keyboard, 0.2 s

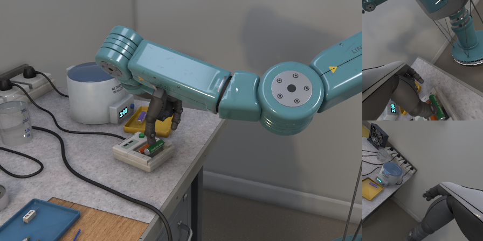R 112 140 1050, 0 100 0, -93 0 38, 96, tips 15 -12 123, 21 106 124, 4 106 125. L -40 404 741, -5 100 4, -57 0 -82, 39, tips 15 -10 124, 15 -84 126, 6 -43 74. Camera 460, 0 46 89, 100 1 0

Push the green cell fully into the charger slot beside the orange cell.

L> d1 f10
